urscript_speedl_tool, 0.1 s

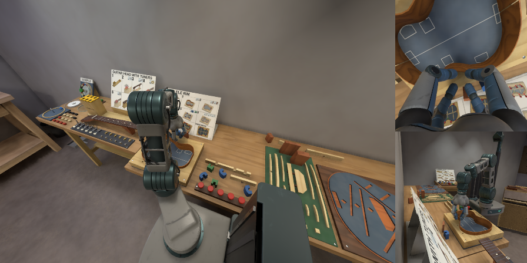R -134 592 591, 0 100 3, 2 -3 100, 30, tips 0 -25 158, 25 0 157, 0 24 158, -24 0 158. Base. Head -69 43. Camera 694, 0 68 73, 100 0 0

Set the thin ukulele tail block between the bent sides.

speedl(in_tool([-0.092, 0.139, -0.028, 0.01, 0.04, -1.56]), a=5)
rq_move(208)
set_thumb([0.000, 0.000, 0.000])
set_index([0.000, 0.000, 0.000])
set_middle([0.000, 0.000, 0.000])
set_ring([0.000, 0.000, 0.000])
set_base([0.000, 0.000, 0.00])
set_head([0.00, 0.00])
